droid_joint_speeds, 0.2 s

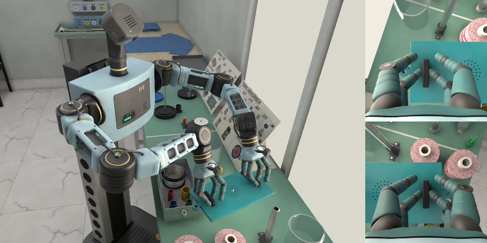R joints 85 23 -94 103 -124 95 19, 511 -70 149, 44 -23 -87, -47 -88 -1, 32, tips 18 -24 131, 19 24 131, -19 12 131, -19 -12 131. L joints 77 38 -81 91 -114 63 -63, 608 107 148, 44 -23 -87, -47 -88 0, 32, tips 19 24 131, 19 -24 132, -19 -12 131, -19 12 131. Torso joints 724. Base. Camera 777 -703 885, -45 72 -54, 84 54 3

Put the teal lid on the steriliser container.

[0.07, 0.92, -0.08, 0.73, -0.12, -0.31, -0.50, 0.71, 0.000, 0.000, 0.000, 0.000, 0.000, 0.000, 0.000, 0.000, 0.000, 0.000, 0.000, 0.000, 0.03, -0.38, -0.10, 0.31, -0.47, 0.39, 1.07, 0.71, 0.000, 0.000, 0.000, 0.000, 0.000, 0.000, 0.000, 0.000, 0.000, 0.000, 0.000, 0.000, 0.000, 0.000, 0.000, 0.00]
